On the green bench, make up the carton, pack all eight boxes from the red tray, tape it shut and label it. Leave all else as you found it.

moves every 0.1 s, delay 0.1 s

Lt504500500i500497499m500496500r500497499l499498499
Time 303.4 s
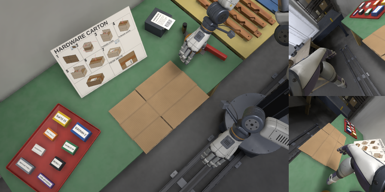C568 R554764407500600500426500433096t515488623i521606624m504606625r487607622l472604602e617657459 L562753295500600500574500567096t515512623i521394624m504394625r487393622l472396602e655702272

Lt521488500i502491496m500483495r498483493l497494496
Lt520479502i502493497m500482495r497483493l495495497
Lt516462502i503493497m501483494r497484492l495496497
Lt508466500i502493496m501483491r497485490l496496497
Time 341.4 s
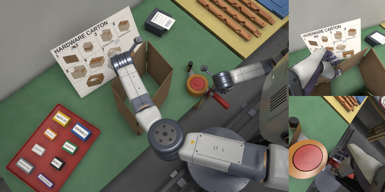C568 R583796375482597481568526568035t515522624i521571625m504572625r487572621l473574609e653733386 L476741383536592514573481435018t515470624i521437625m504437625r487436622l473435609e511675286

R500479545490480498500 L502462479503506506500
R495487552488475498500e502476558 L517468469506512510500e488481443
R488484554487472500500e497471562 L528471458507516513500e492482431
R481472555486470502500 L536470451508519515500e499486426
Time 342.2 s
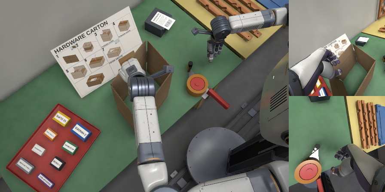C568 R573771412506584446509553584035t515522624i521571625m504572625r487572621l473574609e651711428 L492712354510597522545515412018t515470624i521437625m504437625r487436622l473435609e508661240

R459445519491468513500 L535473454508519514500
R459447514493468515500 L526480465506514511500
R459451510495468516500 L516488479504509507500
R459455508497468517500 L507495492
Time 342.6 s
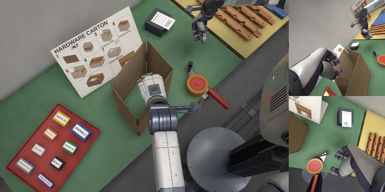C568 R557747420518579442462560570035t515522624i521571625m504572625r487572621l473574609e641702439 L505701335496595532516532407018t515470624i521437625m504437625r487436622l473435609e519659216

R459462505499468518500
R459466502501469518500 L499501501
R459470498503469518500
R458472495505468518500
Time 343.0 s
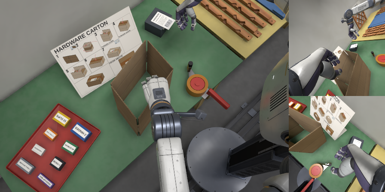C568 R540730423524584451421546541035t515522624i521571625m504572625r487572621l473574609e629699443 L507699333495594534512534407018t515470624i521437625m504437625r487436622l473435609e521658213

R456474492506468517500
R455475491508468515500
R453476489509468514500
R453477488510469514500
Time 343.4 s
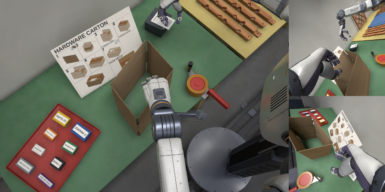C568 R522719421522593469403523501035t515522624i521571625m504572625r487572621l473574609e611700443 L507699333495594534512534407018t515470624i521437625m504437625r487436622l473435609e521658213

R452476487511469513500
R451474487512468511500
R449471490511467510500
R447468495509467508500
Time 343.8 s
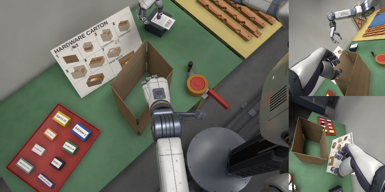C568 R501709417514599493409509459035t515522624i521571625m504572625r487572621l473574609e587696438 L507699333495594534512534407018t515470624i521437625m504437625r487436622l473435609e521658213

R452469501505472507500
R462473506500480506500
R478483508498488504500
R492492505
